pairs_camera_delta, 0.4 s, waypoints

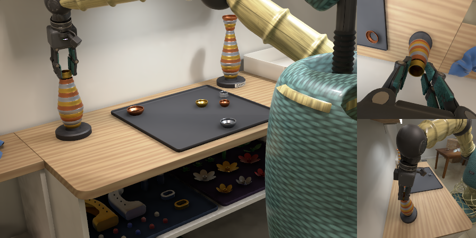R -362 -160 1648, -5 81 58, -87 25 -43, 35. Camera 669, -5 -93 -37

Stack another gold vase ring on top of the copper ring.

position x=+1 y=+7 z=+2 rotation rx=-0.3 ry=-8.1 rz=-3.3 grip=-3
